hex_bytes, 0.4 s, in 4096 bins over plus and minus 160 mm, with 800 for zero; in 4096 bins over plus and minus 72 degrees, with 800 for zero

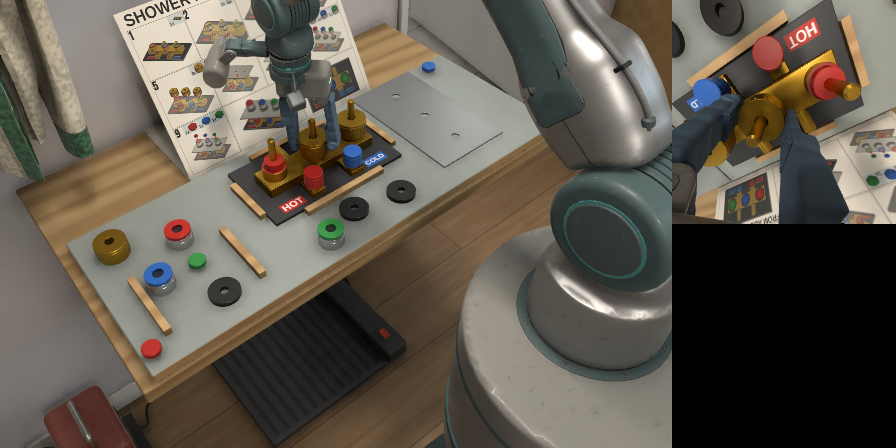R -91 694 848, 0 100 0, -99 0 15, 51. Camera 773, -3 73 68, 100 4 0

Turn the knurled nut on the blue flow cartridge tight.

7047898038097FADA98E6
